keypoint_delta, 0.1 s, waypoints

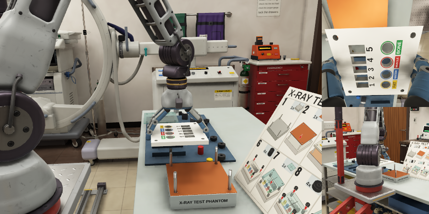R 42 294 747, 0 100 1, -100 0 -4, 126, tips 18 -86 138, 18 86 138, -18 86 138, -18 -87 138. Base. Camera 405, -1 26 97, 100 3 0

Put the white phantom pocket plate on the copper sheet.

R530494418501500500501502499t500526509i500461511m500464511r500543512 B500500500
